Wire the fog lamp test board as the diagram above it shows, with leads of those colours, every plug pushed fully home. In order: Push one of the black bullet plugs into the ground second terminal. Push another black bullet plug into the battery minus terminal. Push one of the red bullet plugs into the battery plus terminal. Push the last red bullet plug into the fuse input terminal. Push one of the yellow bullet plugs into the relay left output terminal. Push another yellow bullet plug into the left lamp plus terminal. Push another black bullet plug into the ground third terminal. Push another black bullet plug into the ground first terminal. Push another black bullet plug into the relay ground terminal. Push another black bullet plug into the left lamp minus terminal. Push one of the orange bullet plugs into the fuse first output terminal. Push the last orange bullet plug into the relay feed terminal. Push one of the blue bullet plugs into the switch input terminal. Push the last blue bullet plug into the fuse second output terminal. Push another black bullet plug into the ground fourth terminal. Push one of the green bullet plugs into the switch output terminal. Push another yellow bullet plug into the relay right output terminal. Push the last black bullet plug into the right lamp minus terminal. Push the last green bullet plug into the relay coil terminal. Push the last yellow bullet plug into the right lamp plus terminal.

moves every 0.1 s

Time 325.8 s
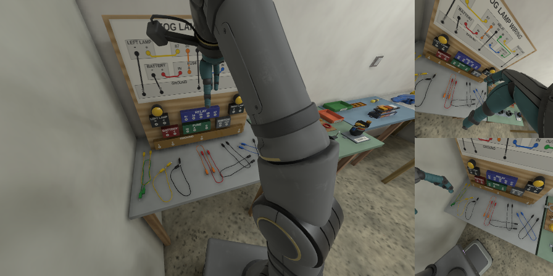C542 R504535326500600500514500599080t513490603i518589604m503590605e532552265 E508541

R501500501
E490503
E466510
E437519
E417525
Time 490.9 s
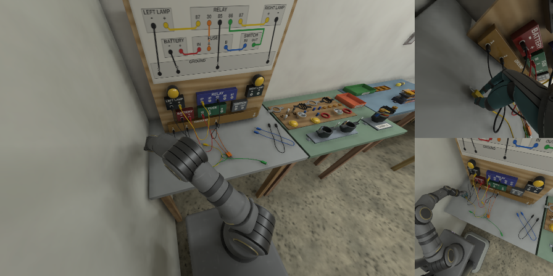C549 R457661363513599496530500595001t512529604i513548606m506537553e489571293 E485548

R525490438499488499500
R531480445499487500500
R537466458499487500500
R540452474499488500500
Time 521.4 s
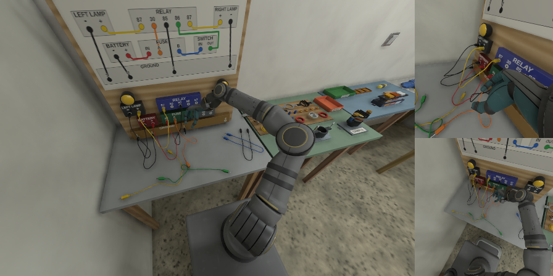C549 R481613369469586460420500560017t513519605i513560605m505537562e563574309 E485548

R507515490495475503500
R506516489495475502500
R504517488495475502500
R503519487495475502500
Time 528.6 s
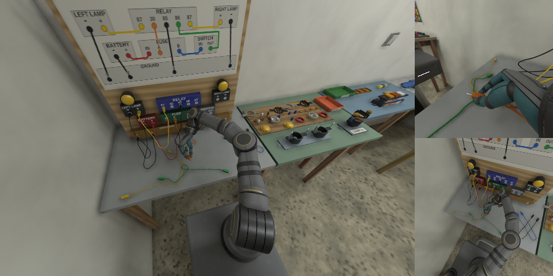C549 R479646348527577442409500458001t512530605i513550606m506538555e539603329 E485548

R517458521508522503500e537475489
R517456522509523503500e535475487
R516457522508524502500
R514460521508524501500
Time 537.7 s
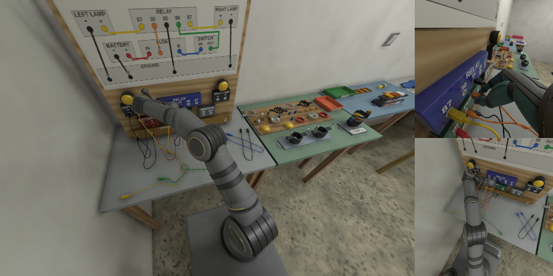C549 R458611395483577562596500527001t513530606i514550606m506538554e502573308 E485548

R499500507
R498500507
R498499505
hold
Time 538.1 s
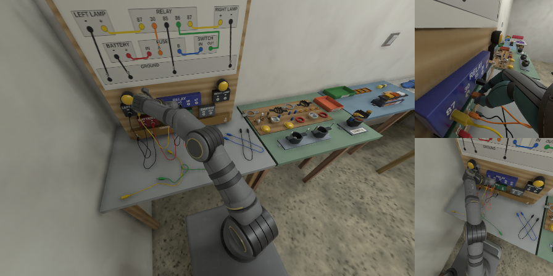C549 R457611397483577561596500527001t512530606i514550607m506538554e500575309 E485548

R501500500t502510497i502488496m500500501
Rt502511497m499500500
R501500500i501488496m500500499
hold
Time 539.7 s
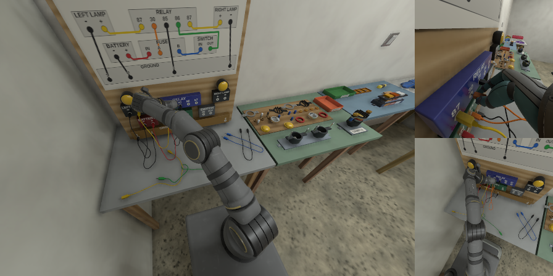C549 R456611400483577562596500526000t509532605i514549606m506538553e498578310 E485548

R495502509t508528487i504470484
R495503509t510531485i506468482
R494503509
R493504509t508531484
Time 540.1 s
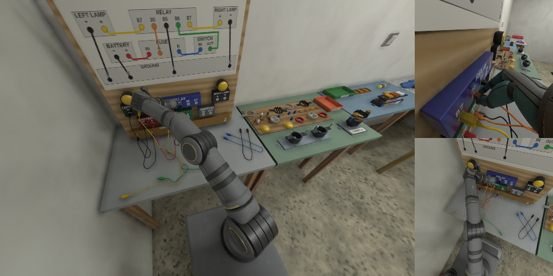C549 R455611401484577562597500526000t510532605i513550606m506538553e496582311 E485548

Rt507531484
R495503506
hold
hold
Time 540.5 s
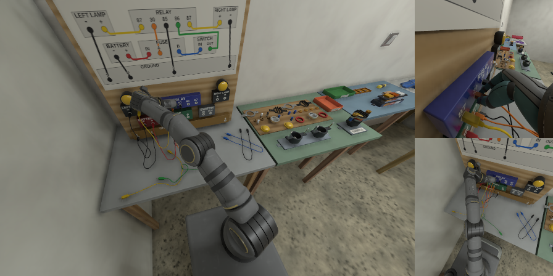C549 R454611402484577562597500526000t508533604i513551607m506538553e494584312 E485548

hold
hold
hold
R499503503t507527487i506469485
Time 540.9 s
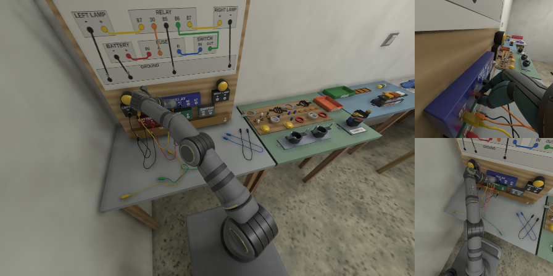C549 R454611402484577562597500526000t508533604i513551607m506538553e494584312 E485548

R501503501t503513495i502485495
R502503500t500499500i500501500
R503502500
R503502499t500499500i500501500
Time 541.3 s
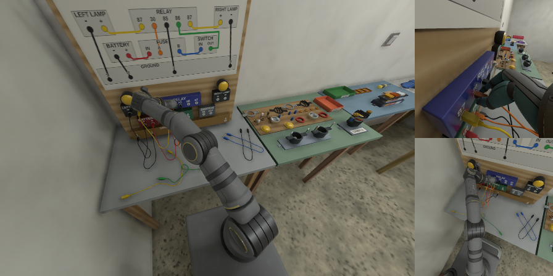C549 R455611401483577562596500527002t508531605i513553607m506538553e497581311 E485548

Rt500498500i500501500
R503497495t499497499i499503499
R504494490t502490500i500507499m500500502
R506488482t503486500i500511499m500499506
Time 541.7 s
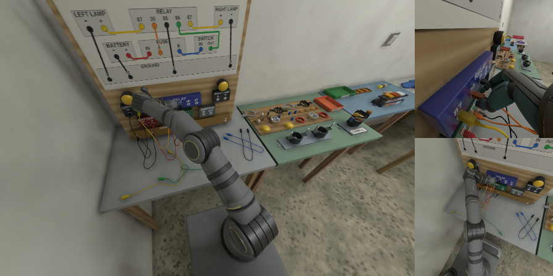C549 R456611399483577562596500527010t509524604i512558606m506537554e498578310 E485548

R510484474500499501500t503483500i500513499m500499504
R519483465500495501500t502488500m499500505
R530485460501490501500m499500504
R544496463501486500500t501497500m500500504
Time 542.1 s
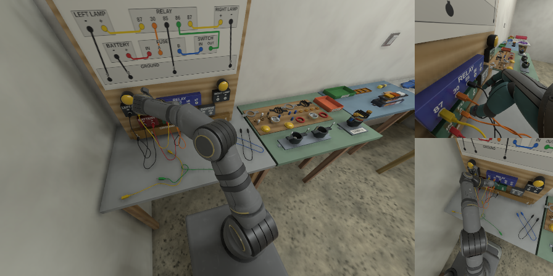C549 R461605388478576561594500533029t512511605i512568605m505537561e507565303 E485548

R555509470501484500500
R562523481500485499500m500500501
R564531489499486500500
R564535496499488500500
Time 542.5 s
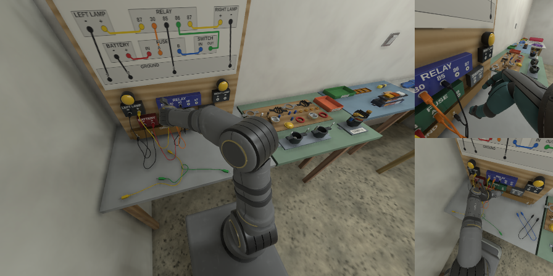C549 R477610383469575559588499547030t512510604i512569605m505537562e521551289 E485548

R564537500499489500500
R563537502499490500500
R560536503499491500500
R548529502499493500500
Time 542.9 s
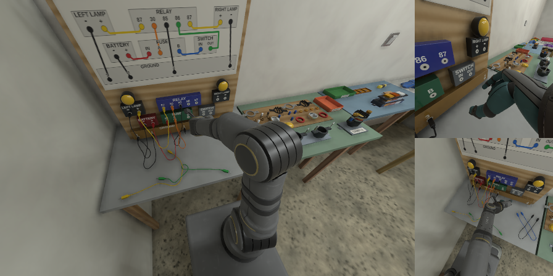C549 R499623383462575554582500558030t512510604i512569605m505537562e527548282 E485548

R534521501500495500500
R523515500500496500500
R518512501500497500500
R516511501499497500500e511501505
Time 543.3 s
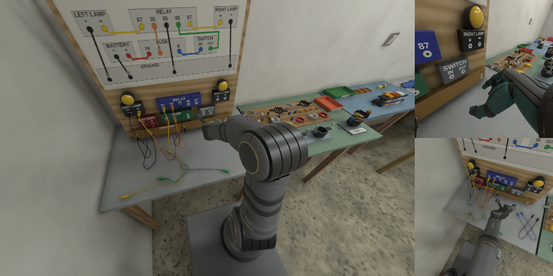C549 R507628383460575552579500561030t512510604i512569605m505537562e529548282 E485548

R516512501e519502508
R516513501499498500500e531504513
R519512501500497500500e545508515
R529514503501495501500e562514516
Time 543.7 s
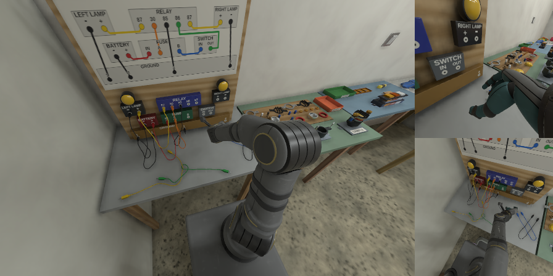C549 R511632383459576550578500563030t512510604i512569605m505537562e537549286 E485548

R539517504502494501500e570520512
R549523505502491502500e578528509
R554529505501489502500e583539503
R550531506501485502500e581547499
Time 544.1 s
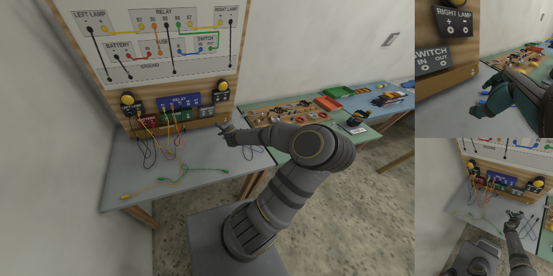C549 R526641384453575546571500571030t512510604i512569605m505537562e560557289 E485548

R541531507501481501500e571551496
R526532508502482501500e557553499
R514534509501487500500e545555505
R505532509501492500500e533550509
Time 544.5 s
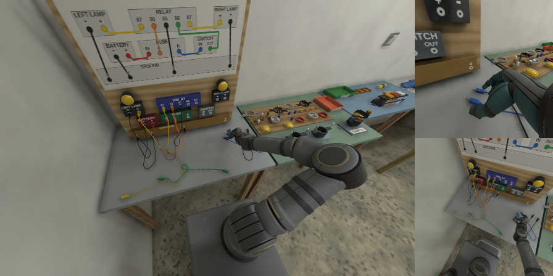C549 R534651386445574538557500582030t512510604i512569605m505537562e580573289 E485548

R501527508e522540509
R499518505e512526507
R499510503
hold
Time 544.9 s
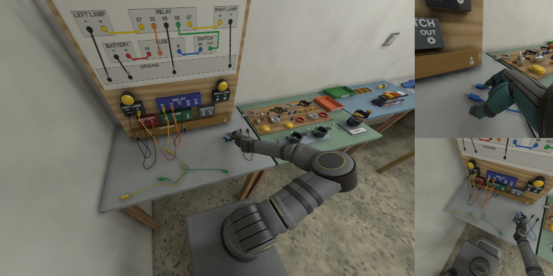C549 R534657388444574537555500584030t512510604i512569605m505537562e585584291 E485548

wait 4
R499500500
R499500501
hold
R499500501
hold
hold
R498501503t500504500i500496500
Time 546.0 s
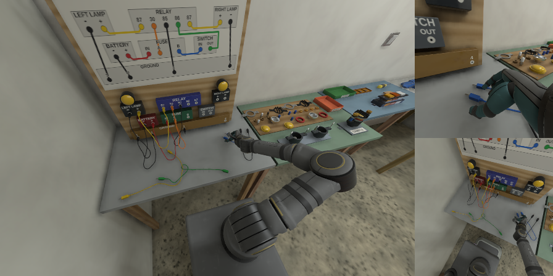C549 R534657388444574537555500584030t512510604i512569605m505537562e585584292 E485548

R497502507t500505500i500495500e501508505
R495506511t500505500i500495500e503516509
R495510513t500504500i500495500e504523511
R495514511t500504500i500495500e505526510
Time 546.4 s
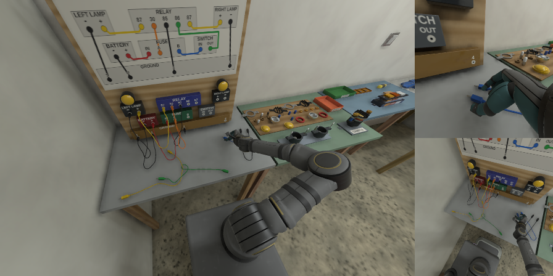C549 R533658391444574537555500584022t513515605i512563605m505537562e586588294 E485548

R497515507t500504500i500495500e505524507
R498513504t500504500i500496500e505521504
R500510502t500504500i500496500
R500507501t500504500i500495500
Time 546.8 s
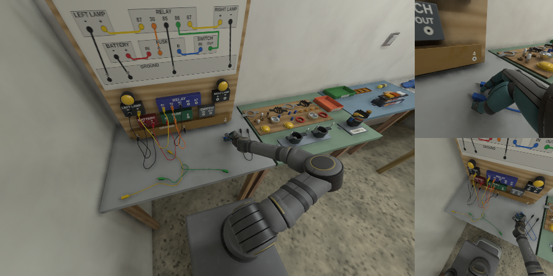C549 R532663392444574537555500584015t513519605i513558605m505536562e588595296 E485548

Rt500505500
Rt500505500i500495500
Rt499505500i500495500
Rt499505500i500495500
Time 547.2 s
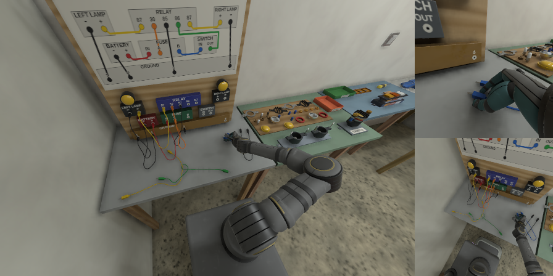C549 R532664392444574537555500584008t514524605i513553605m505536562e588596296 E485548

Rt499506500i501495500
Rt499506499i501495500
Rt499507499i501495500
Rt499505499i500496499
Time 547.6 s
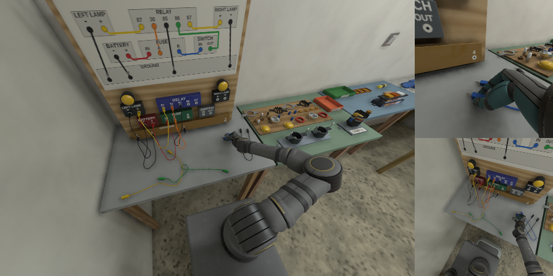C549 R532664392444574537555500584003t514527605i514549606m505537562e588596296 E485548

Rt499509497i501492497m500500498
Rt500514495i502488494m500500497
Ri502488495
R500497500t499509497i501492497m500500497
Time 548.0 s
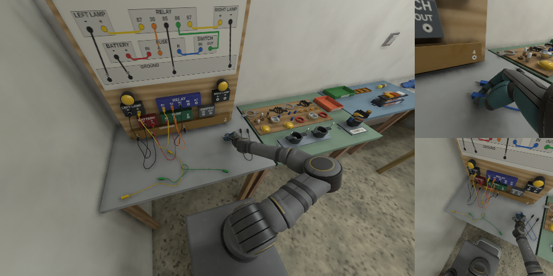C549 R532664392444574537555500584001t514528605i513548605m505537560e588596296 E485548

R500491500499501500500t499505498i501495498
R500481500m500500497
R498470500499502500500
R492461500500506500500i501495499m500500498
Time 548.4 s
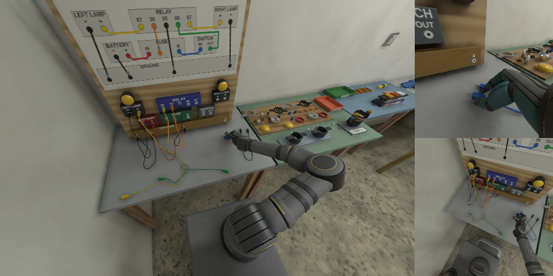C549 R532659392445574537556500583002t513528604i514548605m505537557e587591295 E485548

R482455501500512500500e482466504
R472454502499518499500
R464457502499523499500
R460462502499525499500
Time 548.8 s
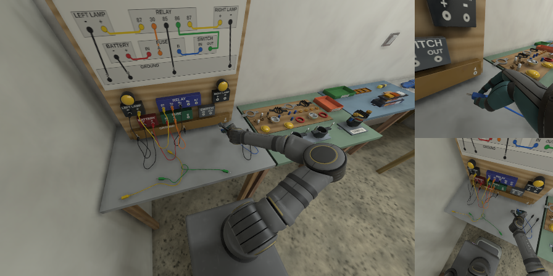C549 R526645393452575545569501573002t513528604i514549606m505537556e580581298 E485548

R458466502499526499500
R457469503499526499500t502507498i501493497
R456471505499526499500t502506499i501494498
R457476510499525499500
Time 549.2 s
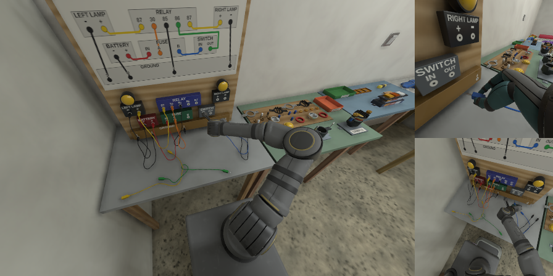C549 R513635395467576556586501550002t514528604i514548605m505537556e566576309 E485548

R459483517499523499500
R465493522499519499500i500494498
R475502525499513499500
R484508524500507500500t501507498i501492498m500500499e471520520
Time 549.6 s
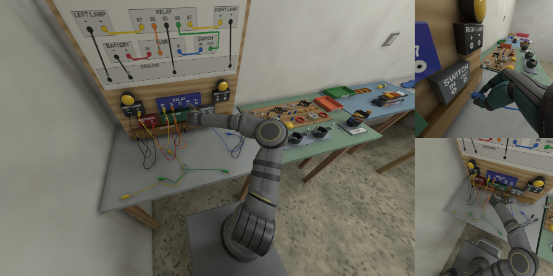C549 R503631400479577561595500531002t514528605i513549605m505537556e549579319 E485548

R492509521500504500500t501509497i501491497m500501498
R496507515t501510497i502490496
R498504508t501506499i501494498
Ri501495498
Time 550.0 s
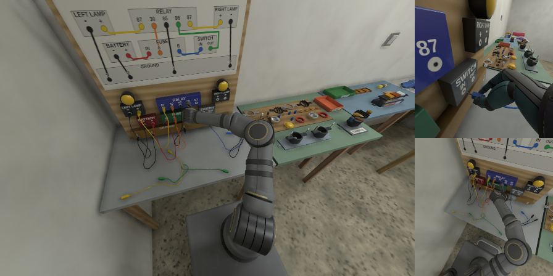C549 R500634406483577561596500526002t514528605i514548605m505538554e545583323 E485548

Rm500499501
hold
hold
hold
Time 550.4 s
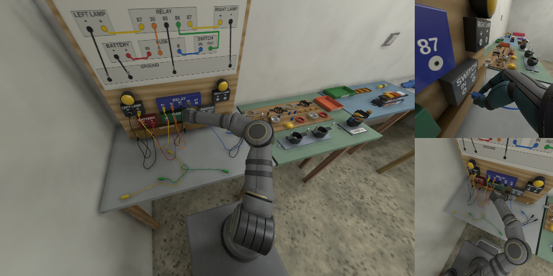C549 R499634406483577562596500527002t514528605i513549605m505537555e544584323 E485548

hold
hold
hold
hold
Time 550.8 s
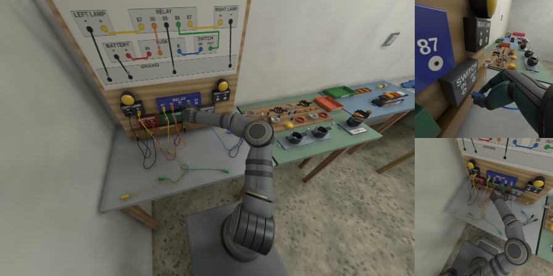C549 R500634406483577562596500527002t514528605i513549605m505537555e544584323 E485548

hold
R500499501
R500500503
R500500505
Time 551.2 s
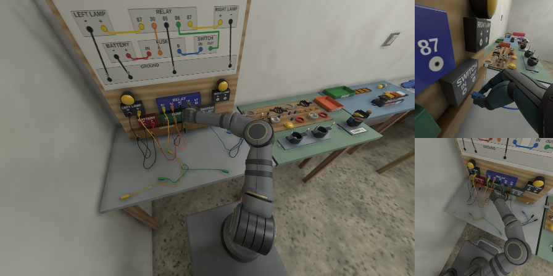C549 R499634407483577562596500527002t514528605i513549605m505537555e544584323 E485548

R500500506
R499499507
R499498507
R498499506
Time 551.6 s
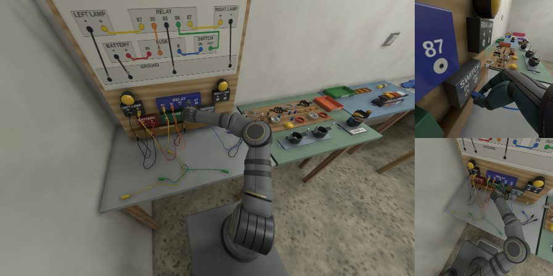C549 R499634409483577562596500527002t514528605i513549605m505537555e543584324 E485548

hold
Rt501506498i501494498
R500500500t501508497i501492497
Ri501491497m500501499
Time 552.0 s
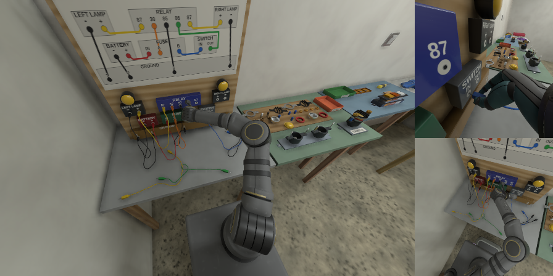C549 R499634410483577561596500527002t513528605i513549605m505537555e542585324 E485548

Rt502508497
Rm500501498
hold
hold
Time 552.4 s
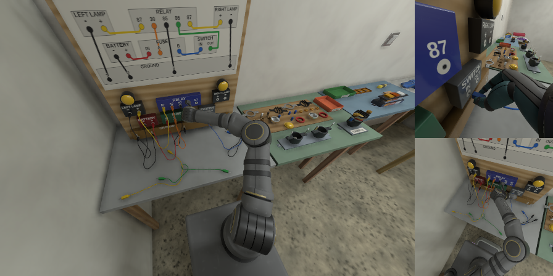C549 R499634409483577562596500527002t514528604i513548605m505538553e543585324 E485548

R499501503t501507498i501493498
R497502506t501510497i502490496
R496502509t501514496i502486495
R496502510t502517494i503483493
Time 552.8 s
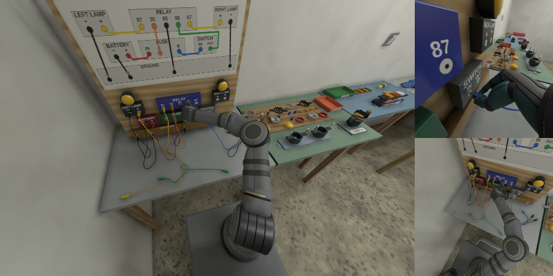C549 R498634410483577562596500527002t513529604i513548605m505538553e541585325 E485548

R496501510t503520492i504480491
R495501508t504522491i505477489
R494501509t505524490i505474487
R493502509t506526488i506472485
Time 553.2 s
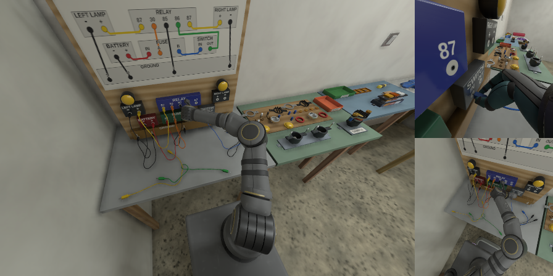C549 R497634412483577561597500526000t512531604i513549605m505538553e539586326 E485548

R492502509
R492503510t505526487i506472485
R492503507t504526487
hold
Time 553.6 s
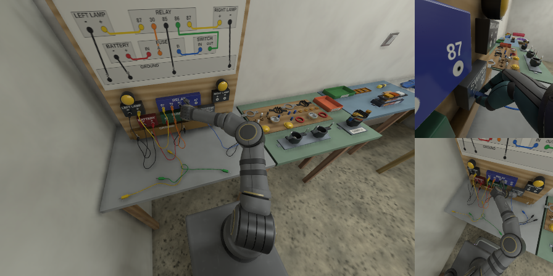C549 R496634413484577562597500526000t511532603i513550606m505538553e538587326 E485548

hold
hold
hold
R497503503t503512495i503484494
R500502501t500499500i500499500
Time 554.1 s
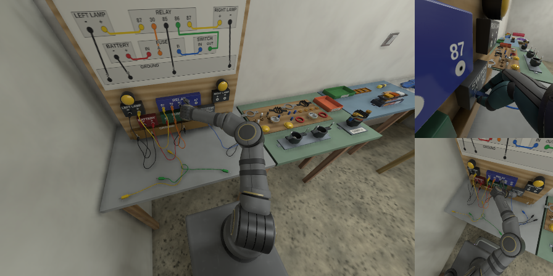C549 R496634413484577562597500526000t510533603i513552606m505538553e537587326 E485548

R502502499i500501500
R503501499t500498500
R503501498t500498500i500501499
R503499497t500497500i500502499
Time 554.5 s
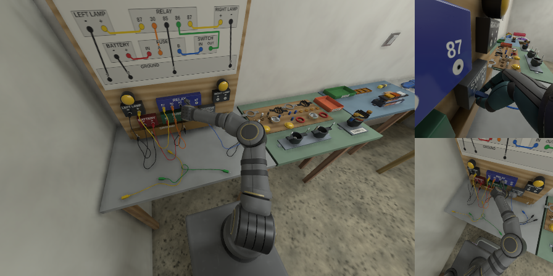C549 R497634412483577562596500526003t510530603i513554606m505538553e540586325 E485548

R503497494t501490501i500507500m500498503
R505493490t502483501i500511500m500499503
R508489482501499500500t502482501i500513500m500498506
R514484475501497500500m500499506e526481486
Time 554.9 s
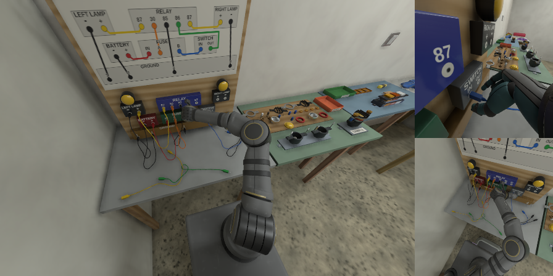C549 R499632409482576562596500527025t512513604i513566606m505536558e542584323 E485548

R525480469501493500500m500500505e541475475
R538478467501487500500m500501503e555472464
R549482469501482500500m500501502
R556488473501478500500
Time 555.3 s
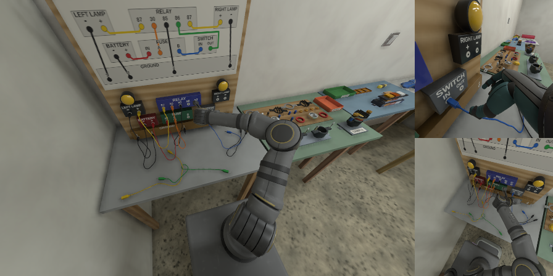C549 R510626399474575560592500540031t512509604i513569605m505537562e557576314 E485548

R558501478501476500500
R558514482501476500500e560503445
R555529486500476501500
R551538490500478501500
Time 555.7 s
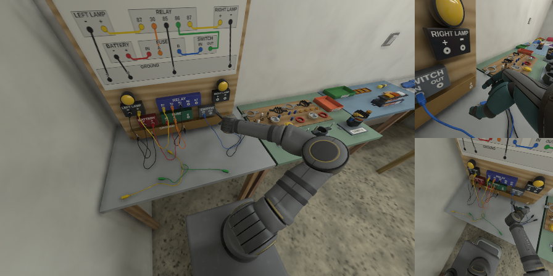C549 R527631393459575552578500563031t512509604i513569605m505537562e576574297 E485548

R543540494501481501500
R535538496501484501500
R526530497501488501500
R519523498500492501500
